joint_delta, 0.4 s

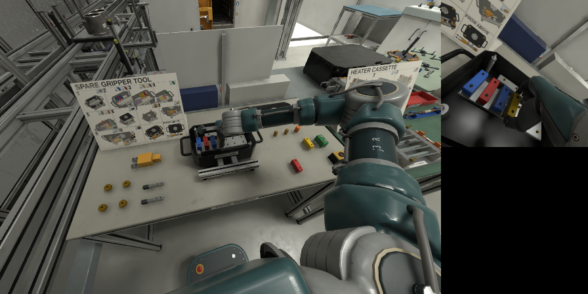R joints 94 51 -114 114 43 -60 86, 546 -152 913, 2 2 -100, 100 -7 1, 33, tips 15 14 124, 13 78 125, 6 44 63, -10 43 56, -22 42 51. Torso joints 710. Base. Head -17 52. Camera 122 -25 1424, 59 -18 -79, -29 -96 0

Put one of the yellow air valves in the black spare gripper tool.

R481495496488485509508485t503533492i505468491r500500500l500500500 T499 B500500500
